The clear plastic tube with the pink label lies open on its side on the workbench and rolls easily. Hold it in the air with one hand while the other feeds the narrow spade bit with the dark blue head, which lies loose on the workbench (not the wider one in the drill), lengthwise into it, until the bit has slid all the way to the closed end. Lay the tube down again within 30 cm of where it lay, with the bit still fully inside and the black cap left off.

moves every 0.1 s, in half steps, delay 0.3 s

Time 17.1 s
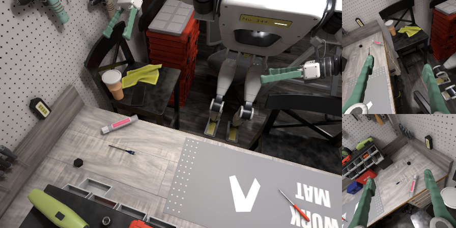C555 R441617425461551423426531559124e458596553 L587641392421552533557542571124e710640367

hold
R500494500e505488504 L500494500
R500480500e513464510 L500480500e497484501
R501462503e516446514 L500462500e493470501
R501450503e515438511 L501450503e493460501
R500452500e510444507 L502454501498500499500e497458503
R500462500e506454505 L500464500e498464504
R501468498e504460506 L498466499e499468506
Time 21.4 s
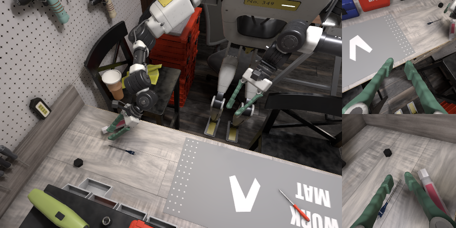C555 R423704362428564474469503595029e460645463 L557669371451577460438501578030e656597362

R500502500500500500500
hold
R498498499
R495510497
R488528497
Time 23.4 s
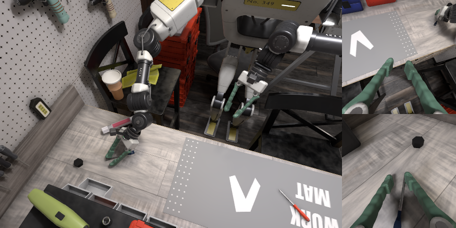C555 R423720338438564455441500581030e469641447 L556671370455579458433500574030e650594364

R520498524
R513504530
R506510516
R503512503
hold
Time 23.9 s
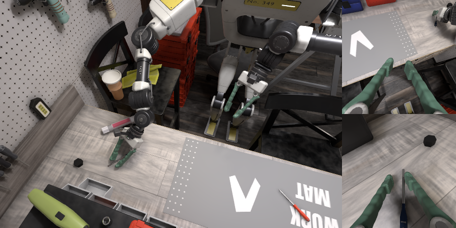C555 R429720338443564449433500574029e466639449 L556671369455579458433500574030e650594364

hold
R500504500500500500490
R500504500500500500490
R500504500500500500490
hold
R500504500500500500484
hold
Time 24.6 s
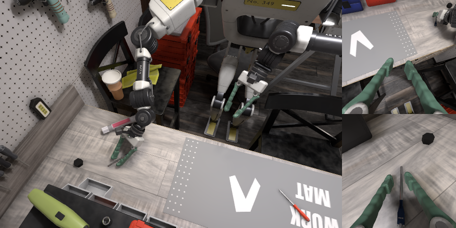C555 R430721339443564448433500574029e465640451 L556671370455579458433500574030e650594364

hold
hold
hold
hold
hold
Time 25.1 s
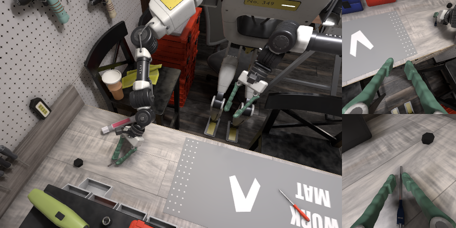C555 R430721339443564448433500574011e465640451 L556671370455579458433500574030e650594364

hold
R516500508
R538500518
R562500529
R580498537
R589498541
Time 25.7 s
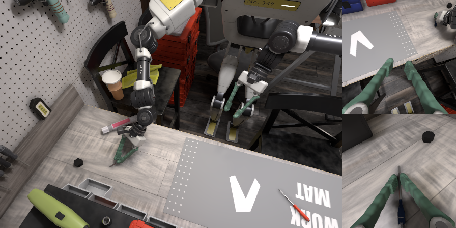C555 R432721340443564448433500574006e465640452 L556671369455579458433500574030e650594364

R589500541
R592502540
R592502540
R591504542
R593504543
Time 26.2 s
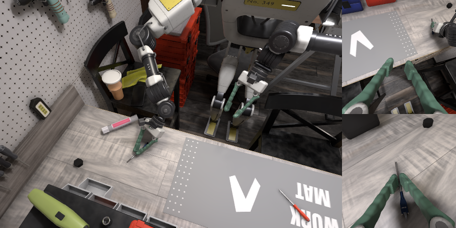C555 R455721351443564448433500574004e462644458 L556671370455579458433500574030e650594364

R593504541
R592504540
R589506541
R583506539
R565506530
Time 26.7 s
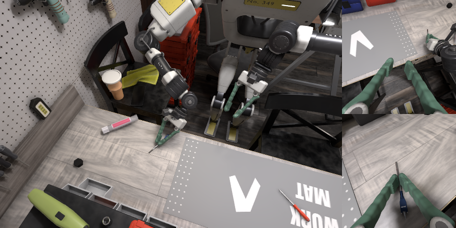C555 R480720362443564448433500574002e466652462 L556671370455579458433500574030e650594364

R546504519
R523502508
R509502504
hold
hold
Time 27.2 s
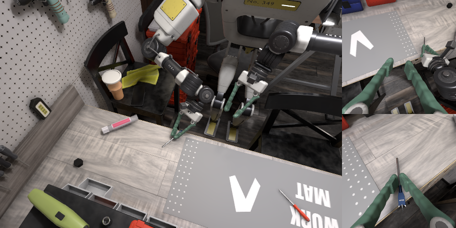C555 R498721370443564448433500574004e473663463 L556671370455579458433500574030e650594364

R509502509
R522502519
R527502523
R524502520
R515502511
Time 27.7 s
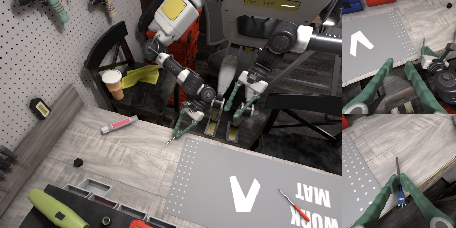C555 R499721372443564448433500574004e474664464 L556671369455579458433500574030e650594364

R506498505500500500540 L497502501
R502484501501500498540 L493510506e490490502
R494464499500500500540 L486520511499500502500e479484508
R471450504500502500540 L477532520497500503500e464504510
R447444509500506500540 L470544530497500503500e456526510
